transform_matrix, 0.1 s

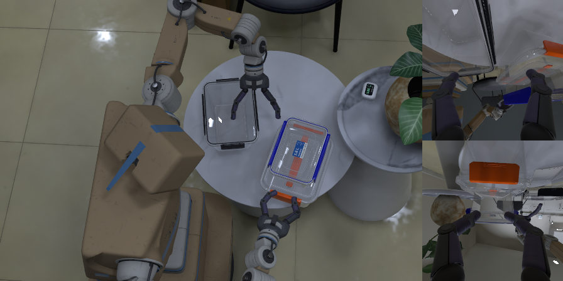R 425 88 185, 25 91 -34, -96 27 0, 44, tips 0 -30 146, 0 30 147. L 326 371 164, 7 -62 -78, 100 5 5, 126, tips 0 72 146, 0 -72 146. Camera 368 -532 1945, -9 41 -91, 99 8 -6
right matrix: -0.089 -0.964 0.251 0.425 -0.330 0.267 0.905 0.088 -0.940 -0.002 -0.342 0.185; gripper: 0.044; thumb: 0.000 -0.030 0.146; index: 0.000 0.030 0.147
left matrix: -0.013 0.997 0.071 0.326 0.784 0.054 -0.619 0.371 -0.621 0.048 -0.782 0.164; gripper: 0.126; thumb: 0.000 0.072 0.146; index: 0.000 -0.072 0.146

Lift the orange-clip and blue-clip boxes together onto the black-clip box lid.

right matrix: -0.093 -0.961 0.259 0.425 -0.330 0.275 0.903 0.088 -0.939 -0.002 -0.343 0.184; gripper: 0.043; thumb: 0.000 -0.031 0.147
left matrix: 0.032 0.998 0.058 0.349 0.802 0.009 -0.597 0.381 -0.596 0.066 -0.800 0.166; gripper: 0.115; thumb: 0.000 0.069 0.146; index: 0.000 -0.059 0.147
